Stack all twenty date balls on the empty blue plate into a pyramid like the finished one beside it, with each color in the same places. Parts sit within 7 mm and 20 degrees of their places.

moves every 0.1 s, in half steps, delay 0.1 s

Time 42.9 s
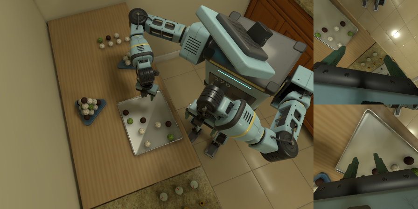C561 R489768403500600501592501460044e472694473 L543709343500600500579500438110e606688313

R540514397497512499500e493476374
R539520406497512499500e499490387
R535518414498512501500e505496402
R528514434498510501500e509502422
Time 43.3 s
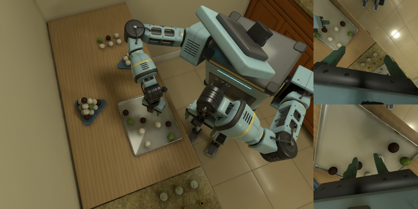C561 R497772382500600501588500453044e471691447 L543709343500600500579500439110e606687313

R521514453497508499500e508504448
R510508477
hold
R500502500500500500500
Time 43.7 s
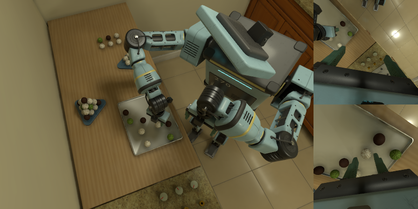C561 R501774374500600500586500448044e473691440 L543709343500600500579500438110e606687313

hold
R498504501
R498522501
R498540501500500500497
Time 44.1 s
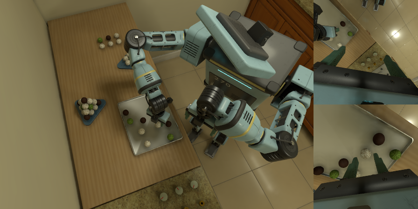C561 R501776374500600500586500448044e472692440 L543709343500600500579500438110e606687313

R498540501500500500496
R498528501
R500516500500500500497
R500508500
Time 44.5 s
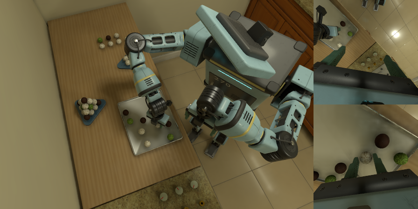C561 R500782374500600500585500448037e472695438 L543709343500600500579500438110e606687313

R500502500500500500497
hold
R500500500500500500497
hold
R498496501
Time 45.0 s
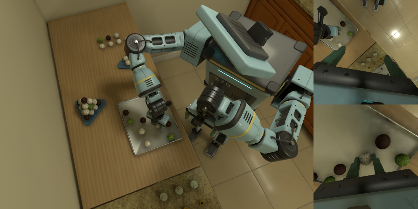C561 R500783374500600500586500448033e472695438 L543709343500600500579500438110e606687313

R498478505
R493460516
R480458542500506500500e491486561
R465466571500510500500e489496590
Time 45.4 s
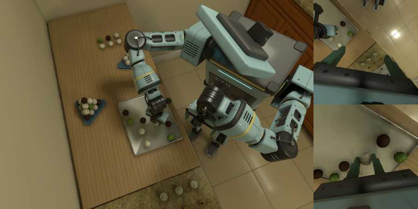C561 R497775380500600500584500446033e472692445 L543709342500600501579500438110e606687313

R459474589500512500500e492504612
R457480594500512500500e499512620
R457484596500512500500e509518619
R458490597503512501500e516528620
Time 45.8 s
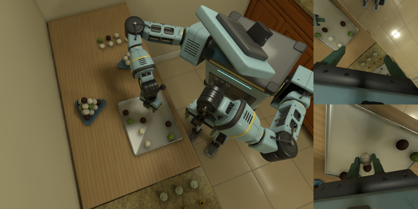C561 R489771398500600499580499439033e471695471 L543709343500600500579500438110e606687313

R461490599503512501500
R461492600502512499500
R463492600500512500500
R463494600500512500500
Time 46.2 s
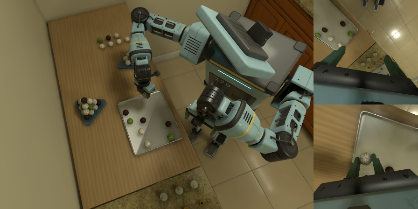C561 R480769423500600499573499432033e480705497 L543709343500600500579500438110e606687313

R466496601503512501500
R466498601503512501500
R466498601503512501500e573558573
R467498603502512499500
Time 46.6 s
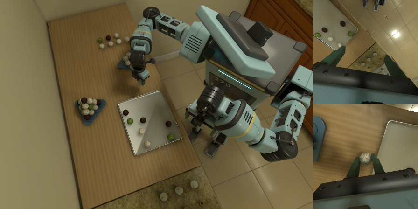C561 R473769444500600500567500425033e495720516 L543709343500600501579500438110e606688313

R470500606502512499500
R471500603501512502500
R471500603501512502500
R474502604502512499500
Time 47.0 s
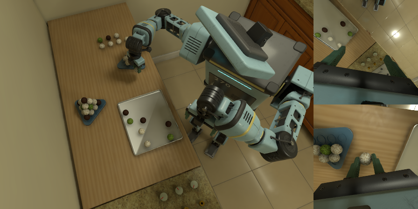C561 R468769464500600499561499420033e512730526 L543709343500600500579500438110e606688313

R476506606502512499500e560496533
R477506603503512501500e553480531
R479506596503512501500e545488523
R484508586500510500500e541500517
